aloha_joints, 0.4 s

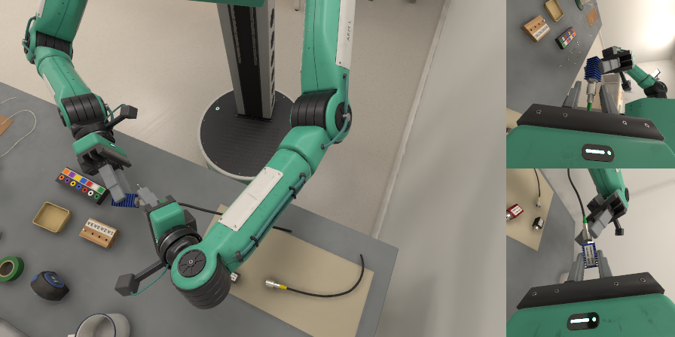R joints 36 35 -48 111 -153 26 -61, 657 -45 241, 72 68 -14, 18 1 98, 24. L joints 59 9 -37 54 105 -103 163, 661 5 240, -50 -77 -39, -55 -7 84, 36. Torso joints 712. Base. Camera 769 273 766, -38 -15 -91, -22 97 -7
[1.035, 0.156, -0.644, 0.937, 1.837, -1.804, 2.845, 0.33, 0.624, 0.608, -0.841, 1.931, -2.666, 0.457, -1.060, 0.22, 0.712, 0.000, 0.000, 0.000]

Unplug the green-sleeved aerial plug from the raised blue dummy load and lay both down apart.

[1.028, 0.173, -0.652, 0.990, 1.802, -1.773, 2.812, 0.33, 0.656, 0.617, -0.857, 1.936, -2.618, 0.511, -1.047, 0.00, 0.712, 0.000, 0.000, 0.000]
